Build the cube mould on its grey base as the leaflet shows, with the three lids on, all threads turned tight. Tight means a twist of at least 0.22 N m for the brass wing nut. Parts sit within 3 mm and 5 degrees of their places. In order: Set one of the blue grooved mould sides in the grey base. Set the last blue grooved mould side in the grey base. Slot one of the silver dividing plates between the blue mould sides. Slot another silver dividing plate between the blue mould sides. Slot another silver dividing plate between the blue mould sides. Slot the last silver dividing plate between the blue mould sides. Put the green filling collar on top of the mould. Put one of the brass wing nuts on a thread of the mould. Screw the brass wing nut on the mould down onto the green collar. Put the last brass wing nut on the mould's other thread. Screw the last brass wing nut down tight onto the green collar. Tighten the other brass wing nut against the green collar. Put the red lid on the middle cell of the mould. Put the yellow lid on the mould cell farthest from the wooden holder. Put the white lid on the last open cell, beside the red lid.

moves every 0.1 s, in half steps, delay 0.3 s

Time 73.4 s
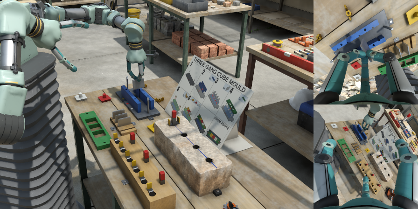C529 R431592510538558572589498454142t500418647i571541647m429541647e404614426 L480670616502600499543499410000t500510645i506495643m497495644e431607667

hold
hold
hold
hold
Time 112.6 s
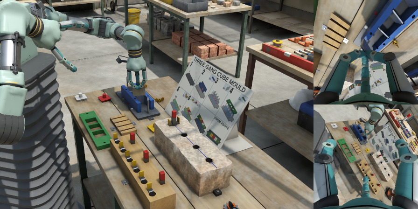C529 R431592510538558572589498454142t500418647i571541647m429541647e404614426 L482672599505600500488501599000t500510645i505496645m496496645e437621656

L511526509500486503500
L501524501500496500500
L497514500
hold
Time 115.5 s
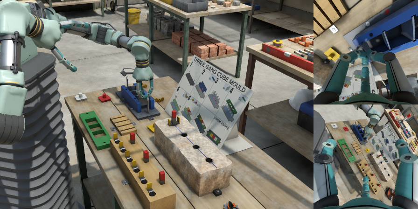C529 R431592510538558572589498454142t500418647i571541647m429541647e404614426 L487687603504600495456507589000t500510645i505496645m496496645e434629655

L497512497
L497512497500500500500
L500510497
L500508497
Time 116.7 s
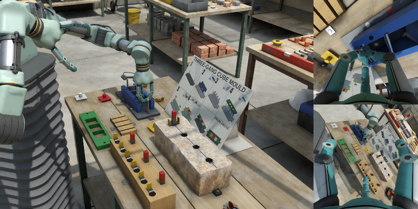C529 R431592510538558572589498454142t500418647i571541647m429541647e404614426 L488692603504600494456507590000t500510645i505496645m496496645e433631654

L497496497t500484491i480512485m520512485
L497494497t500501500i499500500m501500500
Lt500501500i501499500m499499500
L499492499t500502500i502499500m498499500
L497484500t500502499i502498499m498498499
L497472500t500504500i505497500m494497500
L497462500t500505500i506497500m493497500
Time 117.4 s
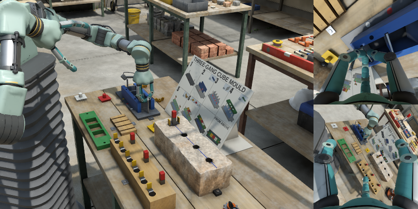C529 R431592510538558572589498454142t500418647i571541647m429541647e404614426 L488691603504600494456507590004t500513646i507495646m494495646e433631654

L497460500t500502501i505498501m494498501
L497470500m496499501
Li502499501
hold
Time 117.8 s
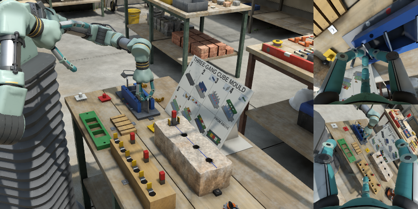C529 R431592510538558572589498454142t500418647i571541647m429541647e404614426 L488688603504600494456507590014t500517646i511492645m489493646e434629655

hold
L483492500t500504500i504498500m496498500
L465484501501504496500t500513500i511494500m488493500
L435476499506514489500t500520500i518490500m482490500
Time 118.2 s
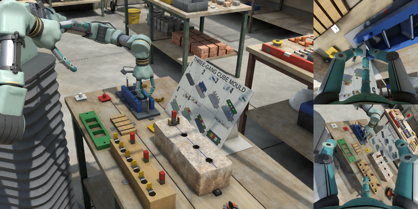C529 R431592510538558572589498454142t500418647i571541647m429541647e404614426 L488685603504600494456507590018t500517646i514491646m486492646e434628656

L411470497509528480500t500525500i522487500m478487500
L387468486513552482500t500524500i522488500m478487500
L373468475517572486500
L373474461516590502500
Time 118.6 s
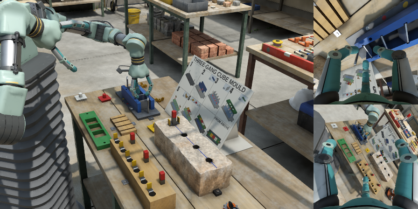C529 R431592510538558572589498454142t500418647i571541647m429541647e404614426 L481683603507600496460507591049t500533647i527484646m473484647e432627658

L384480448512598513500
L399488436509602521500
L411494422508604523500i501499500
L421502407507604516500
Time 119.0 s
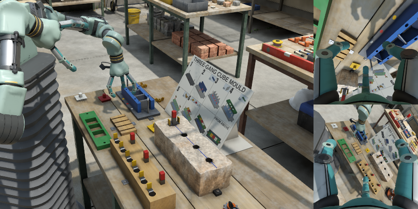C529 R431592510538558572589498454142t500418647i571541647m429541647e404614426 L461678599513599500501500600089t500553647i545474646m455474647e428623664

L430512393507602507500
L441524384507594499500
L454536383506582494500e575520370
L469548399506558494500e562510382
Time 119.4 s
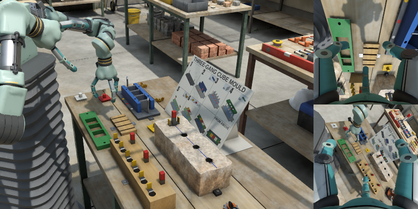C529 R431592510538558572589498454142t500418647i571541647m429541647e404614426 L446678586502600500558499582090t500553647i546474646m454473646e435623657

L480556422503538494500e546500406
L490558455501518496500e522508442
L493552481e506510475
L497536497e500506492
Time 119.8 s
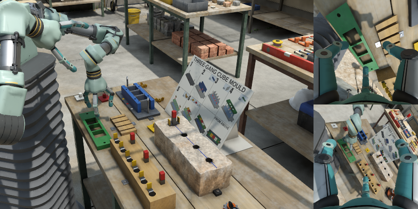C529 R431592509538558572589498454142t500418647i571541647m429541647e404614426 L439684567505600503588494548090t500553647i546474646m454473646e448626636

L497518503e501496499
L499506501500500500500
hold
hold
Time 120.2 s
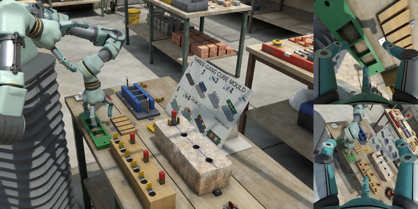C529 R431592509538558572589498454142t500418647i571541647m429541647e404614426 L438693563507600503590493543090t500553647i546474646m454473646e451627629

hold
hold
hold
L499502501
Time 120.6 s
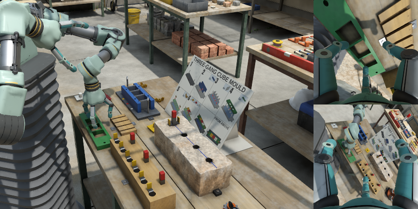C529 R431592509538558572589498454142t500418647i571541647m429541647e404614426 L439693563507600503590493543090t500553647i546474646m454473646e451626629

L497506503
L497512503
L497512503
L499514501
L499512501
L497512500
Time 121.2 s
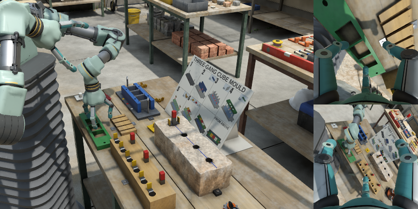C529 R431592509538558572589498454142t500418647i571541647m429541647e404614426 L438694563507600503590493543090t500553647i546474646m454473646e451627629

L497512500
L497512500
L499514501
L499512501
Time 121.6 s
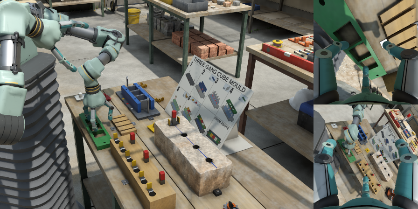C529 R431592509538558572589498454142t500418647i571541647m429541647e404614426 L438697563506600503590493543090t500553647i546474646m454473646e450629629

L499512501
L499512501
L499512501
L497512500
